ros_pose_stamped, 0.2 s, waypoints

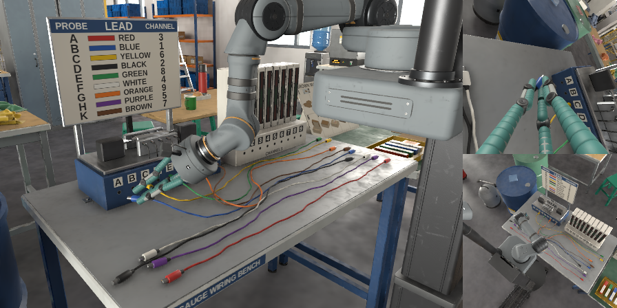R 477 375 93, 64 48 -60, 48 35 80, 18. Base. Camera -257 768 480, 69 -65 -33, -69 -73 0
pose: {position: {x: 0.4768, y: 0.3753, z: 0.0926}, orientation: {x: 0.403, y: 0.797, z: 0.403, w: 0.200}}
gripper: {position: 0.0178}
base: {forward: 0.0000, left: 0.0000, turn_left: 0.000}

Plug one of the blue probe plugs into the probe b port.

pose: {position: {x: 0.4907, y: 0.3595, z: 0.0876}, orientation: {x: 0.481, y: 0.753, z: 0.381, w: 0.240}}
gripper: {position: 0.0000}
